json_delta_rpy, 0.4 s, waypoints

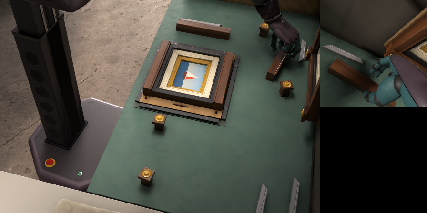R 763 204 58, 1 0 -100, 99 -13 1, 40, tips 15 19 125, 24 74 125, 6 74 125, -10 40 66, -21 40 60. Base. Camera 787 -996 1043, -25 61 -75, 93 38 0

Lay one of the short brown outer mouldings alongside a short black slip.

{"arm": {"position": {"x": 0.8, "y": -1.7, "z": -19.2}, "rotation": {"roll": 0.1, "pitch": -0.5, "yaw": 0.0}, "thumb": {"thumb_x": 0.2, "thumb_y": 0.6, "thumb_z": -0.3}, "index": {"index_x": -0.1, "index_y": -0.7, "index_z": 0.0}, "middle": {"middle_x": 0.0, "middle_y": 0.4, "middle_z": -0.2}, "ring": {"ring_x": -0.1, "ring_y": 0.0, "ring_z": -0.3}, "little": {"little_x": 0.4, "little_y": 0.1, "little_z": -0.3}}, "base": {"forward": 0.2, "left": 0.1, "turn_left": 0.0}}
